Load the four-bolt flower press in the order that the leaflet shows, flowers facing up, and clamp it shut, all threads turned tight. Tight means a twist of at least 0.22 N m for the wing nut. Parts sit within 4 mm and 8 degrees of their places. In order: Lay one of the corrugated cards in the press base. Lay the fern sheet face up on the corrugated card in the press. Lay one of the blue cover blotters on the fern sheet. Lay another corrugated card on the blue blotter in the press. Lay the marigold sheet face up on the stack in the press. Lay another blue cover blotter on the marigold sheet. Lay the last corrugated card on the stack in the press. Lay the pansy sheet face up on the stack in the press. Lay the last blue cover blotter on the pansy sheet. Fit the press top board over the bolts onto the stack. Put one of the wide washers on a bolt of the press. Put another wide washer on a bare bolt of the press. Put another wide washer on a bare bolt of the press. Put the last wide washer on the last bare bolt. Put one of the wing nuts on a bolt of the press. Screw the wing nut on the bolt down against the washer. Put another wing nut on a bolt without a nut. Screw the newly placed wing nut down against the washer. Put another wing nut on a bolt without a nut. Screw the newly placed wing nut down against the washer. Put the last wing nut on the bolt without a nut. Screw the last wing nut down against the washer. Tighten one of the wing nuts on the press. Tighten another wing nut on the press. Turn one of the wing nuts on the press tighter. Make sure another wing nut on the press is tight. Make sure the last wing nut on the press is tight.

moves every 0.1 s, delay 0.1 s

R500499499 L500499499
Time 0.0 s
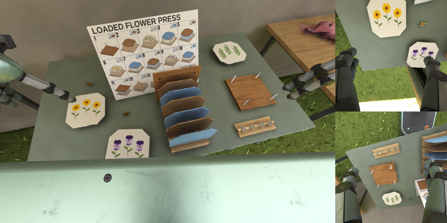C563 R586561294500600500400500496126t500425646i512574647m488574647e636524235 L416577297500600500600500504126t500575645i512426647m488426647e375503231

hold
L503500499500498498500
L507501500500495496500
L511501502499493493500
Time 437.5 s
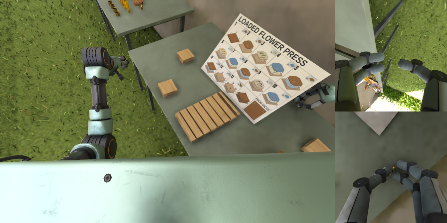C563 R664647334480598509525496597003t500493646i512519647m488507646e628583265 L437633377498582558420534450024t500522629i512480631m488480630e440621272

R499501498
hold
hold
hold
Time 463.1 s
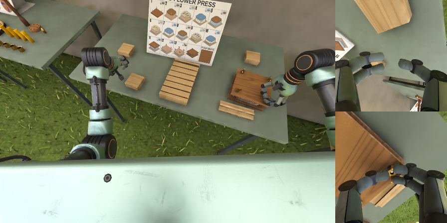C563 R616638335500600500535500406004t500488629i512510629m488508631e625593256 L437633377498582558420534450024t500522629i512480631m488480630e440621272

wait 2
R500498498t500506496i500497498m500493496
R500496498500498500500t500502499i500499500m500497499
R501490498500492500500t500499500i500501500m500501500
R501485498500482500500t500498500i500502500m500502500
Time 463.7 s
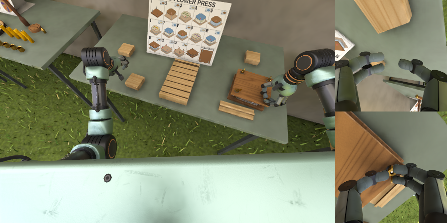C563 R616638334500600500535500406004t500488629i512510629m488508631e625593256 L437633377498582558420534450024t500522629i512480631m488480630e440621272

R500488498500466500500t500497500i500504500m500504500
R499495499500452500500t500493500i500507501m500510500
R499498499500445500500m500509500
R499499499500444500500
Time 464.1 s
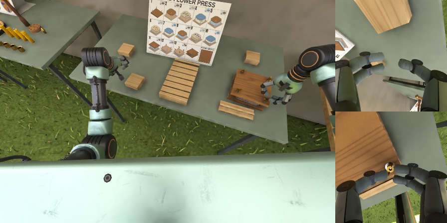C563 R617634334500600501574500433011t500484629i512514630m488512631e626591257 L437633377498582558420534450024t500522629i512480631m488480630e440621273

R499499499500443500500
R499499499500443500500i500501500
R499498499500443499500
R499498499500443499500
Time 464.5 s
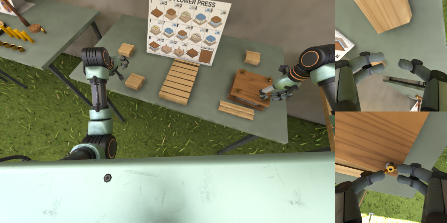C563 R617634335500600500599500511020t500480629i512518630m488518631e626591257 L437633377498582558420534450024t500522629i512480631m488480630e440621273

R499499499500445500500
R500499498500444500500
R500499498500443500500
R499498499500444500500
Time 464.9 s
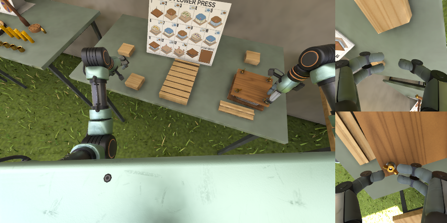C563 R617634334500600501558500581021t500480629i512518630m488518631e626591256 L437633377498582558420534450024t500522629i512480631m488480630e440621273

R499498499500444500500
R499499499500444499500
R499499499500443499500
R499499498500444500500
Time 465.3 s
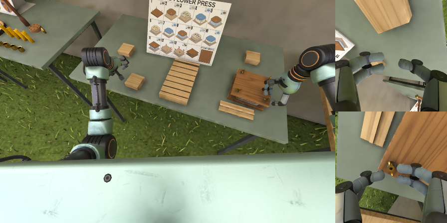C563 R617634335500600501478499597021t500480629i512518630m488518631e626591256 L437633377498582558420534450024t500522629i512480631m488480630e440621273

R499498498500444500500
R500498499500444500500
R500499499500444500500
R499499499500444499500
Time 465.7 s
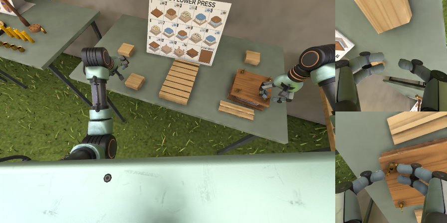C563 R617634334500600501412499548021t500480629i512518630m488518631e627590256 L437633377498582558420534450024t500522629i512480631m488480630e440621273

R499499499500443499500
R499498499500443500500
R499498498500445500500
R499499498500443499500
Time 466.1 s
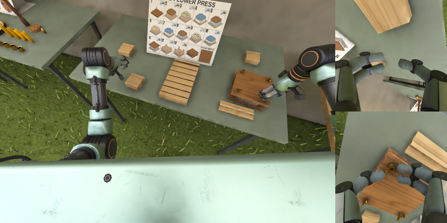C563 R617634335500600500403500477021t500480629i512518630m488518631e626591257 L437633377498582558420534450024t500522629i512480631m488480630e440621273

R499499499500443499500
R499499499500443500500
R499499499500445500500
R500504499500458500500
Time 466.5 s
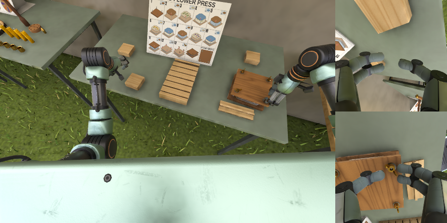C563 R617634334500600500462500408021t500480629i512518630m488518631e626591256 L437633377498582558420534450024t500522629i512480631m488480630e440621273

R499512499500479500500
R499511498500492500500
hold
R500500499
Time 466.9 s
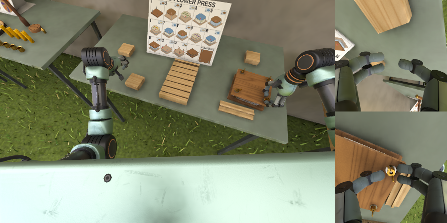C563 R617638334500600500502500400021t500480629i512518630m488518631e625593256 L437633377498582558420534450024t500522629i512480631m488480630e440621273

R499499499
Rt500502500i500499500m500498500
Rt500506500i500495500m500495500
R499499499500501500500m500495500
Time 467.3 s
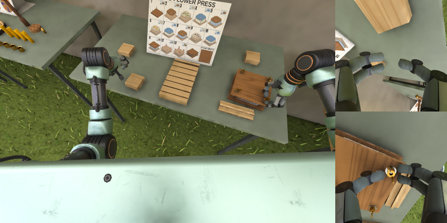C563 R617638334500600500502500400019t500481629i512518630m488517631e625593256 L437633377498582558420534450024t500522629i512480631m488480630e440621273

R499499499500502500500i500495500m500495500
Rt500503500i500495500m500495500
R500498499500501499500t500503500i500495500m500495500
R500498499500502499500t500498500i500495500m500499499
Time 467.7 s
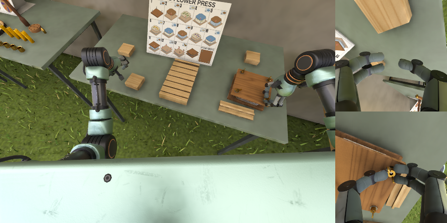C563 R617639334500600500500500400009t500486629i512512630m488512631e625593256 L437633377498582558420534450024t500522629i512480631m488480630e440621273

Ri500495500m500500499
R499499499500502500500i500495500
R499499499500518500500t500502500i500500499m500497499
R499499499501540500500t500506498i500499498m500495498
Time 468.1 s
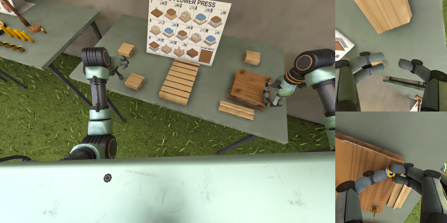C563 R617638334500600500494500400008t500484629i512506631m488512631e625593256 L437633377498582558420534450024t500522629i512480631m488480630e440621273

R499499499501552500500t500509496i500497497m500492496
R499499499500555500500i500496498m500492496
R499499499500556500500t500506497i500497499m500493497
R499498499500557500500
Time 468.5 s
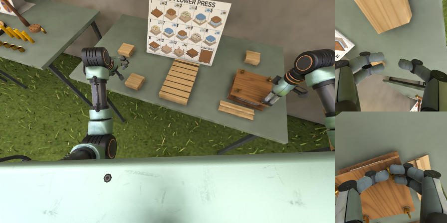C563 R617639334500600500427500432004t500488629i512506629m488512631e625593256 L437633377498582558420534450024t500522629i512480631m488480630e440621273

R499499499501556500500m500492496
R499499500501557500500t500507496i500496498
R499499500500557500500t500506496
R500499500500557501500t500507496m500491496
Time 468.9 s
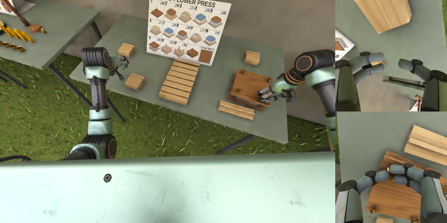C563 R617638334500600500400500510004t500488629i512505629m488512631e625593256 L437633378498582558420534450024t500522629i512480631m488480630e440621273

R500499500501556500500t500508495m500491495
R500499500500556500500
R500499500500556500500i500495497
R500499500501557500500
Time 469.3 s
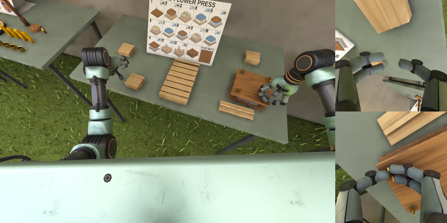C563 R617638334500600500441500581004t500488629i512505629m488511631e625593256 L437633378498582558420534450024t500522629i512480631m488480630e440621273

R500499499501556500500
R500499499500556500500
R501499499500557500500
R501499499500557500500t500507496
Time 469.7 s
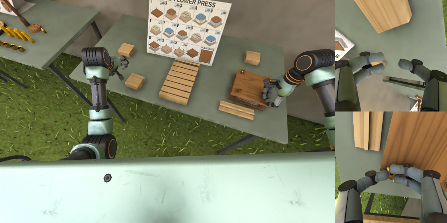C563 R617639334500600500521500598003t500488629i512505629m488511631e625593256 L437633377498582558420534450024t500522629i512480631m488480630e440621273

R501499498501557500500i500496498m500491496
R500499498501557500500t500508495i500495497m500491495
R500499498500557500500
R500499498500557500500
